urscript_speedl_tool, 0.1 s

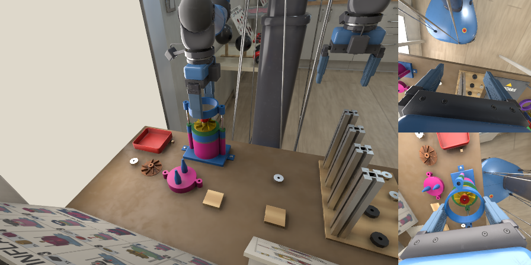R -11 282 498, 0 100 0, 37 0 93, 83. L 360 247 523, 0 100 0, 93 0 -36, 94. Base. Camera 462, -5 60 80, 100 8 0

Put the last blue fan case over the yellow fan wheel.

speedl(in_tool([0.001, -0.002, 0.023, 0.00, 0.00, 0.00]), a=5) # right
rq_move(39) # right
speedl(in_tool([0.000, 0.000, 0.000, 0.00, 0.00, 0.00]), a=5) # left
rq_move(0) # left
set_base([0.000, 0.000, 0.00])
